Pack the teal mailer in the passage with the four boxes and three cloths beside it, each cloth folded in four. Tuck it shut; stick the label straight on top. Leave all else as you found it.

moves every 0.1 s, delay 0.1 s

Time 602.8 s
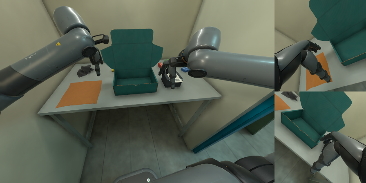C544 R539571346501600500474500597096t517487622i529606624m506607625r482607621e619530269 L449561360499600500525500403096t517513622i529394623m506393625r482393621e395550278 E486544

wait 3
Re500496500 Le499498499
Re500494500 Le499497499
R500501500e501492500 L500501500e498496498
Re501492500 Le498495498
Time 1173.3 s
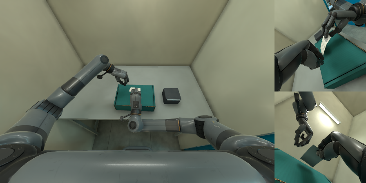C555 R496627341503537593501407537000t517541622i524553624m506552624r486543556e580607279 L475632362511599500401511503000t516459622i524448625m506449624r487458560e407589287 E500554

R500503500 L506501499
R500506500 L511502498
R500508500 L514503497
R501508500t501512495 L515503497
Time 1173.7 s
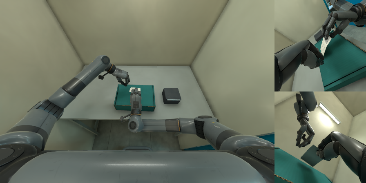C555 R496628341503537593501407537000t517541622i524553624m506552624r486543556e580608278 L478632361511599500401511503000t516459623i524447625m506449624r487459561e408590287 E500554

R501507499e498500502 L515503497
R500507498 L515502497t501497499i500503499
R499507498 L514503497
R500508497 L514503497
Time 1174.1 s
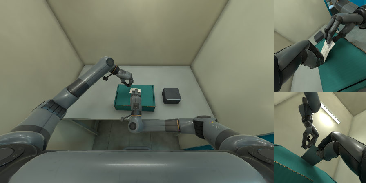C555 R496631341503537593501407537000t517541622i524553624m506552624r486543556e579608278 L484634360511599500401511503000t516459623i524447625m506449624r487459561e410591288 E500554

R500508496 L513503498
R500507496 L511504499
R500506497 L511505499
R500505498 L511505498t500498499i500502499
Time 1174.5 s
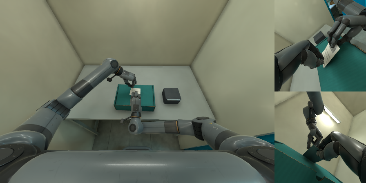C555 R496635340503537593501407537000t517541622i524553624m506552624r486543556e578609277 L490635359511599500401511503000t517459623i524448625m506449624r487459561e413592289 E500554

R500503498 L511504498
R500501499 L510504499
L506503499i500502500
L502501499t501497500
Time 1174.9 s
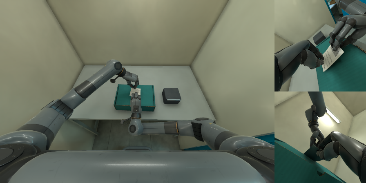C555 R496636339503537593501407537000t517541622i524553624m506552624r486543556e577610277 L494637359511599500401511503000t516459623i524448624m506449624r487459561e415593290 E500554

hold
Li500503499
L500501500
R502500500500499500500 L503503501t501496499
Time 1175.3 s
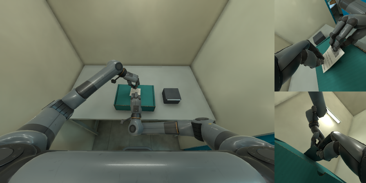C555 R496636339503537593501407537000t517541622i524553624m506552624r486543556e577610277 L495638358511599500401511503000t517459624i524448625m506449624r487459561e416594290 E500554

R503500500500497500500 L505505501
R502501501 L505506501
L504506501
L502506501t500497499r500500501
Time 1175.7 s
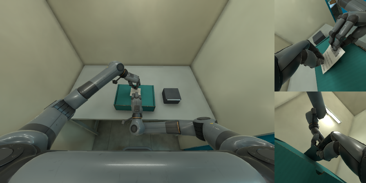C555 R497637339500538593500407538000t517541622i524553624m506552624r486543556e579609277 L497640359511599500401511503000t517458624i524448625m506449624r487459561e417594290 E500554

R500501500 L501506500
L501506500
L500505500
L500504500
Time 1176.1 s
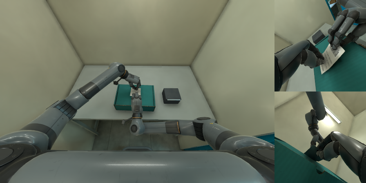C555 R497637339500537593500407537000t517541622i524553624m506552624r486543556e579609277 L497642359511599500401511503000t516459623i524448625m506449624r487459561e418595290 E500554

R500500501 L500503499
hold
hold
L500500500
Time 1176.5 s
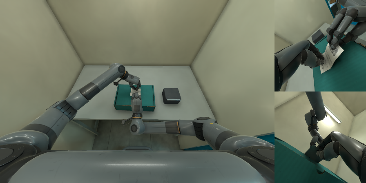C555 R497637340500537593500407537000t517541622i524553624m506552624r486543556e579609277 L497643359511599500401511503000t516459623i524448625m506449624r487459561e419595290 E500554

hold
hold
L500501500i500502499
L500502500
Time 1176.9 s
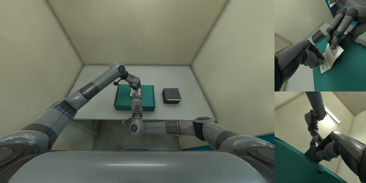C555 R497637340500537593500407537000t517541622i524553624m506552624r486543556e579609277 L497643359511599500401511503000t516458623i524448625m506449624r487459561e418595290 E500554

L500502500
L500502500t500498499
Lt501495498i500504499m500502499r500500498
L500502500t501493497i500505498m500503498r500500499
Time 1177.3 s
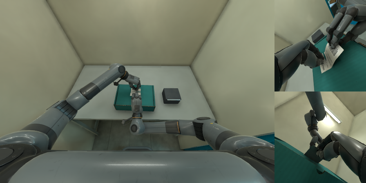C555 R497637340500537593500407537000t517541622i524553624m506552624r486543556e579609277 L497644359511599500401511503000t517458623i524447625m506449624r487459561e419595290 E500554

Lt502482492i499511496m500508496
Lt501489495i499507497m500505497r500499497
Rt502509497i499493498m500494497 Lt500497499i500503499m500501500
R500499499t501503499i500498499m500498499 Lt500500499i500501500m500499501
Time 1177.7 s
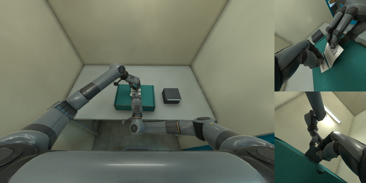C555 R497637340500537593500407537000t517541622i524553624m506552624r486543556e579609277 L497644359511599500401511503000t516457622i524448625m506451623r487458559e419595290 E500554

R500499498t500499500i500501500m500501500 Lr500500501
R500498498t500499500i500502500 Lr500501502
R500498497t500498500i500502500m500502500 Lt500495498i500504498m500502499r500501503
R500498496t500498500i500503500m500503500 Lt502484494i499510496m500508496
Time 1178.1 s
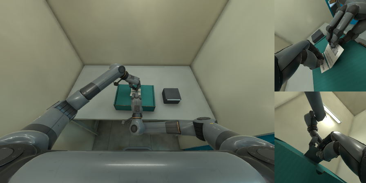C555 R497636339500538593500407538000t517538623i524554624m506553624r486543556e579609277 L497644359511599500401511503000t516458622i524447625m506449624r487458559e419595290 E500554

R500498495t500495499i501507500m500508500r500499502 Lt504473487i499515493m500513493r500499500
R500499493t500493500i501508501m500509501r500499505 Lt504473487i499515493m500512493r500499498
R500500491t500492500r500499505
R500500488t500493500i500504500r500499505 Lr500499498
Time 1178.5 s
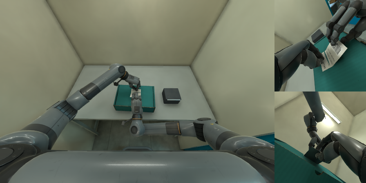C555 R497636337500538593500407538014t517531623i525561624m506562624r487542559e579609276 L497644359511599500401511503000t516455621i524448625m506452623r487458559e419595290 E500554

R500500486i500502500r500499505 Li499516492r500500498
R500501484t500498500m500501500r500499504 Lt505475488
R500501481r500499503 Li499517493r500500499
R500500479t500501500r500499502e501502496
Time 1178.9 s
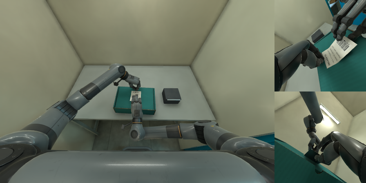C555 R497636331500538593500407538023t517524623i525564625m506564625r487541565e580610274 L497644359511599500401511503000t516454622i524448625m506452623r486458557e419595290 E500554

R500499479t500503500
R500499486t500504500 Lt504477489i499516493m500510494
Rt500504500 Lt504479489
R500500500t500503500 Lt504480490i499515493m500509494
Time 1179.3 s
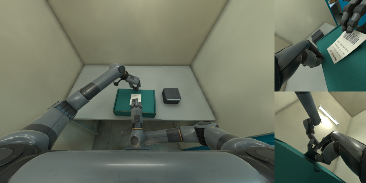C555 R497636324500537593500407537021t517527623i525564625m506564625r487540567e580611272 L497644359511599500401511503000t516454622i524447625m506451623r486457557e419595290 E500554

Lr500500501
Lt504477489i499516493m500510494
Lt504475487i499518492m500512493
Lr500500499
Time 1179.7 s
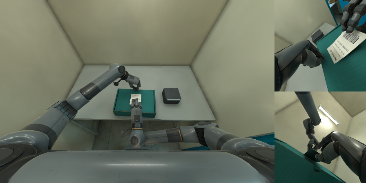C555 R497636324500538593500407538018t517529623i525564625m506564625r487540567e581611272 L497644359511599500401511503000t516454622i524447625m506451623r486457557e419595290 E500554

L500498500497501500500t504477489i499517493m500511494
L500494498493502501500
L501491494490502502500t504479490i499516493m500510494
L500493487488502503500t503484493i499513495m500508496r500500501
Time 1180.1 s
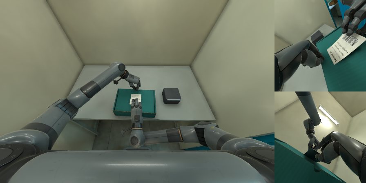C555 R497636324500538593500407538018t517529623i525564625m506564625r487540567e581611272 L497643358510599493401510504000t516454622i524447625m506451624r486457556e420594291 E500554

L499497482487502502500t503485493i499512495m500507496
Rt500499500 L499502481487502502500r500501502
L499505485490502502500t503485494
L500507491495501501500t503482492i499513494m500508495
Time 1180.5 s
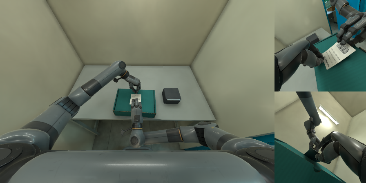C555 R497636324500537593500407537019t517529623i525564625m506564625r487540567e581611272 L497642350506597475400507505000t516454622i524447625m506451624r487458558e421593293 E500554

R500500501497500500500t500498501i500501500m500501500 L501507496t502486494i499511495m500506496r500499498
R500499501491501501500 L501506499t501493497i499507498m500503499
R500499502486501501500 L500505500t500498498i500504498m500500501r500499498
R500499503484501500500 L499506500t500501499i500502499m500497502r500499499
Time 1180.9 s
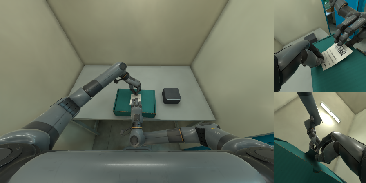C555 R497636325501546589501411546022t517527624i525565625m506565625r487540567e581611272 L497644349505596472400507506000t517455622i524447626m506452623r486457557e422594293 E500554

R501499504482501500500 Li500502499r500501501
R501499504481502501500t500500499 L499507500r500501503
R500500504481502501500t500501499e503499499 Lt500499499r500502504
R500501504482501501500
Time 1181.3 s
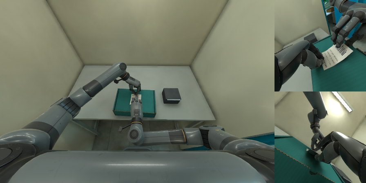C554 R497637326502568574503426568022t517527624i525565625m506565625r487540567e584611270 L497644349506596473400507506000t517458622i524447625m506452622r487458558e422594293 E500554

R500501504482501501500 Lt501499500
R500502503481502501500 Lt501499500m500496503r500500501
R500502503481502501500
R501502504482501501500e498501501 Lr500500501
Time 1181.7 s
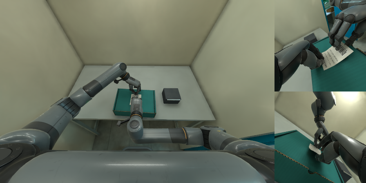C554 R497638326503585552505448585021t517528623i525565625m506565625r487540567e584611269 L497644349506596473400507506000t517458622i524447625m506452622r487459560e422594293 E500554

R500502503486500501500 Lt500499499
R500501502493500500500
R500500501498500500500
Lt501499500m500495503
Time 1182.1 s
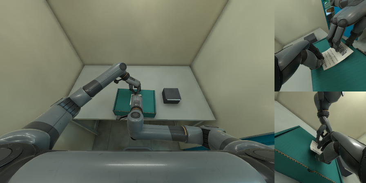C555 R497639326502593537505463593021t517528623i525565625m506565625r487540567e583612269 L497644349506596473400507506000t517458622i524447625m506452622r487459561e422594293 E500554

hold
hold
Lt501499499
R500501502t499499500
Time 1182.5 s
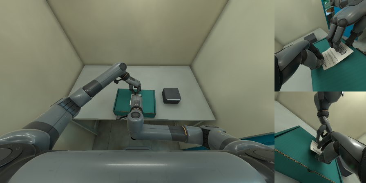C555 R497639326502593537505463593021t517528623i525565625m506565625r487540567e584612269 L497644349506596473400507506000t518458622i524447625m506452622r487459561e422594293 E500554

hold
Li500501500
Lt500499500
hold
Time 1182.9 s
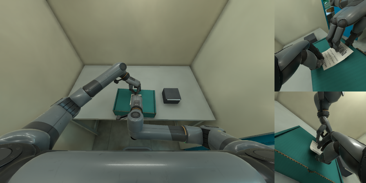C555 R497639326502593537505462593022t517527623i525565625m506565625r487540567e583612269 L497644349506596473400507506000t518459621i524447625m506452622r487459561e422594293 E500554

R501501501499500500500
R501501500495500500500
R500502499491500501500t500501500 Li500502499
R500502498489500501500
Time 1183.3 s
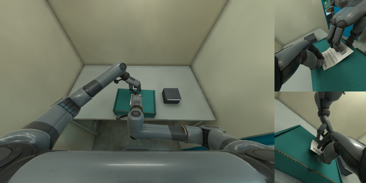C555 R497639326502594533505467594021t517527623i525565625m506565625r487540567e583612269 L497644349506596473400507506000t518459621i524447625m506452622r487459561e422594293 E500554

R500502497488500501500
R500502497488500501500
R500502498489500501500e498500502
R500501499493500500500 Lm500496503
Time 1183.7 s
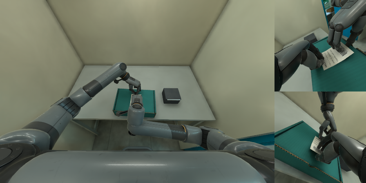C554 R497640324500599516506484599020t517528623i525565625m506565625r487540567e582613268 L497644349506596473400507506000t518459621i524447625m506452622r487459561e422594293 E500554

hold
hold
hold
R499498492505498500500 L499502500
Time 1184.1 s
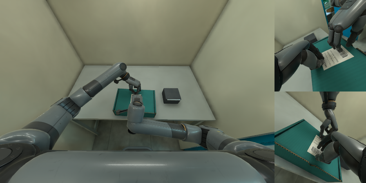C555 R497640323501599512506488599020t517528623i525565625m506565625r487540567e582612269 L497644349506596473400507506000t518459621i524447625m506452622r487459561e422594293 E500554

R498495482510497500500 L499498500
R499496476513498499500 L498495501
R499500473515500499500 L497493501
R499504472516500499500e504501490 L494492502502500500500
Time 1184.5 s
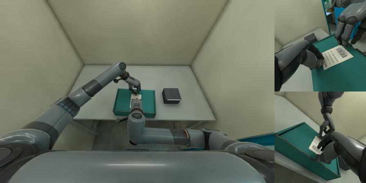C555 R497639316501596527503473596020t517528623i525565625m506565625r487540567e584613265 L496643349505596472400507505000t517459621i524447625m506449624r487459561e422594293 E500554

R499507473517500499500e503501492 L491494504504500499500m500501500
R498511476517500499500e501503492 L489496506505499499500
R498516479516500499500e498504492 L488496506506499499500
R499520484515500499500e496504494 L487496506506499499500
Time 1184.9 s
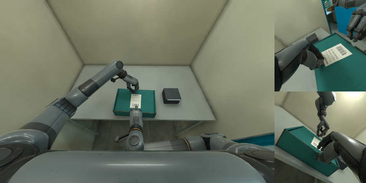C555 R496642306502586550503450586020t517528623i525565625m506565625r487540567e585614261 L493640351506597478400508505000t517459622i524447625m506449624r487459561e419593292 E500554

R499523488516500500500 L487496506506499499500
R499523494515499500500 L487497506505499500500
R499521499514499499500 L487497506505499500500m500501500
R500517503511500499500 L487497506505499499500t501498500i500502499m500501499
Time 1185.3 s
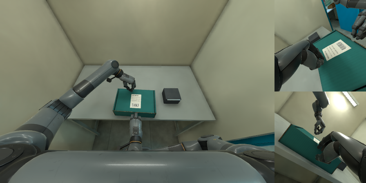C555 R496651302502572569502431572020t517528623i525565625m506565625r487540567e582616259 L487639354507599486400508504000t517459622i524447625m506449625r487459561e414593289 E500554

R500513506509500500500 L487497506505499499500
R500507508505500500500 L488499506m500501499
R501503509 L488500507501500500500
R501501511 L489501507m500502500
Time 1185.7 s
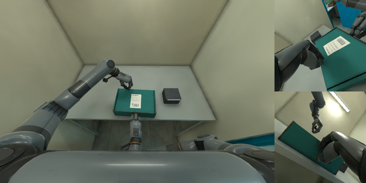C555 R496655305502564577502423564020t517528623i525565625m506565625r487540567e579617260 L482638357509599492400509504000t517458622i524447625m506449624r487459561e411592287 E500554

R501500514 L489502507
R500500516 L489503508
R500501517e499497510 L489502508i500503499m500501499
R500500518 L489502507
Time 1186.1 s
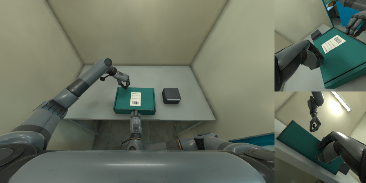C555 R496655311502564577502423564020t517528623i525565625m506564625r487540567e579616262 L477639360508599492400509504000t517459622i524447625m506450625r487459561e410591288 E500554

R500500518m500501500 L489501507
R501500517 L493501505
R501500516t500501500
R500500514
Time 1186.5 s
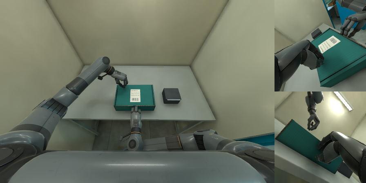C555 R496655318502564577502423564020t517528623i525565625m506564624r487540567e579615265 L473639362509599492400509504000t517459622i524447625m506450624r487459561e411590289 E500554

R500500512 L501500499501500500500
R500500509
R500500507m500502500
hold
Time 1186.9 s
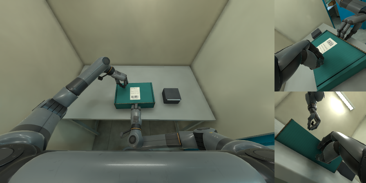C555 R496655323502564576502424564019t517529623i525565625m506565624r487540567e579614267 L473639362509599493400509504000t517459622i524447625m506450624r487459561e410591289 E500554

hold
Rm500501501
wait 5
R500499499
hold
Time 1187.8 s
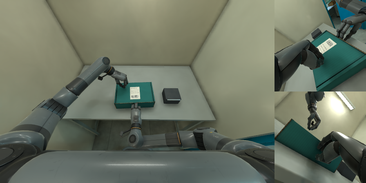C555 R496655323502564576502423564020t517529623i525565625m506565625r487540567e579614267 L473639362509599493400509504000t517459622i524447625m506450624r487459561e410591289 E500554

R500500500
Rm500499500
R500497499 L497500503
R500492495 L492501507
R500488494 L488501510
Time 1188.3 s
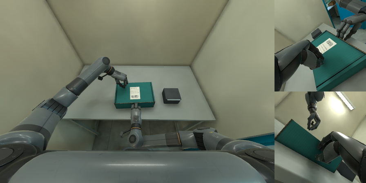C555 R496655323502564576502424564020t517529623i525565625m506565625r487540567e579614267 L473639362509599493400509504000t517459622i524447625m506450624r487459561e410590289 E500554

R500485495e504497503 L487502510
R500482498499500500500 L487502509
R501479501495500500500 L489502509
R501477505493499500500 L491503507
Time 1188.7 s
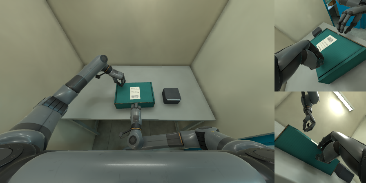C555 R496648321502565576502424565019t517529623i525565625m506565625r487540567e581613268 L467640366509599493401509504000t517459622i524447625m506450624r487459561e411589291 E500554

R500477509492499500500 L494504504
R500480515490499500500m500499500 L497505502
R501485521487499500500t500505499i500497499m500497499r500500499e505492511 L499505501
R501489526485499500500t500502500i500498500m500497500r500501500e504491514 L500505501
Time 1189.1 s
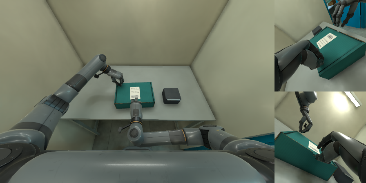C555 R496639325501574567501433574019t517529623i525565625m506565625r487540567e585611270 L464642368509599493401509504000t517459622i524447625m506450624r487459561e413588292 E500554

R500492530485499500500t500504500i500496500m500495500e501492513 L500504501
R499494532484498500500i500497500m500495500r500500501e499492514 L500504500
R499496532484498500500t500503500i500495500m500494500e497492515 L500503500
R499498532485499501500t500503500i500496500m500494500e495492516 L500502499
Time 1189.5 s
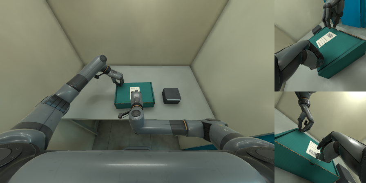C555 R496636337501588548499452588011t517533623i525561624m506560625r487541567e585607276 L464644369509599493400509504000t517459622i524447625m506450624r487459561e413589292 E500554

R499500533485499501500t500503500i500496500m500495500e493491517
R499502533486498500500t500503500i500495500m500495499e491491518 L500501500
R499504534486498500500t500504500i500495500e489490519
R499505533486499500500t500504500i500495500m500498500
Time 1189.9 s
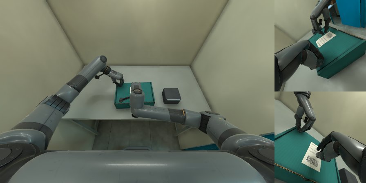C555 R495637350500596527496473596002t517536623i524556625m506553625r487540567e582603283 L464644369509599493400509504000t517459622i524447625m506450624r487459561e413589292 E500554

R499505530486499500500t500504500
R499505523489499500500t500504500
R499505516t500503499i500497499m500498499r500500499
R500506509t501509497i499494498m500495498r500500497
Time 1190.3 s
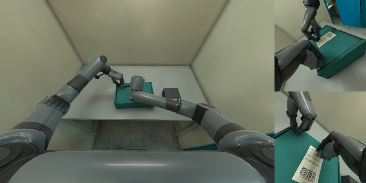C555 R495639362500600507494493600000t517540624i524553625m506551625r487540567e576599290 L465644369509599493400509504000t517459622i524447625m506450624r487459561e413589292 E500554

R500506504t501509497 Li500502500
R500506502t500503499i500497499m500499499r500500497
R500506501r500500497
R500505501r500500497 Li500503499
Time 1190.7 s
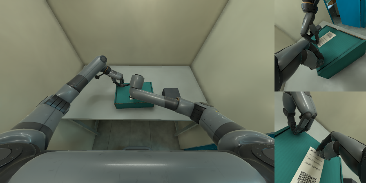C555 R495642365500600507494493600000t517541623i524552625m506549624r487540564e575599291 L464644369509599493400509504000t517459622i524447625m506450624r487459561e413589292 E500554

Rt501503499m500499500r500501498
Rt502509497i500495498m500496499
Rt502515494i499491496m500493496r500501498
Rt503517493i499491496m500493496r500501498
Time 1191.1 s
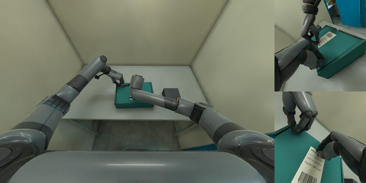C555 R495643365500600507494493600000t516541623i524551624m506549624r487541561e575599291 L464644369509599493400509504000t517459622i524447625m506450624r487459561e413589293 E500554

Rt502513495i499493497m500495497r500501497 L500502500
Rt501504498i500498499m500499500 L500503500
R501502496t500500499i500499500m500501501r500501498
R501502488t501503499i500497499m500499500r500500501
R501502482t502511496i499493497m500496497e508503494 Lt502487496i499508497m500505498
